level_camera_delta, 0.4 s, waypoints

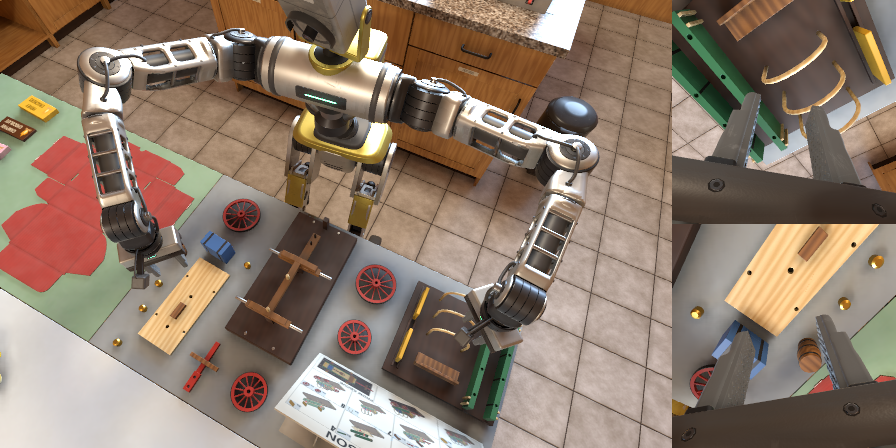R -355 786 313, 0 100 1, -92 1 -38, 50. L 305 777 175, 0 100 0, -29 0 96, 38. Base. Camera 953, 2 88 48, 100 -2 0

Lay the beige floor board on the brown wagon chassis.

R484562471499561500500 L508505496500494500500 B500500500
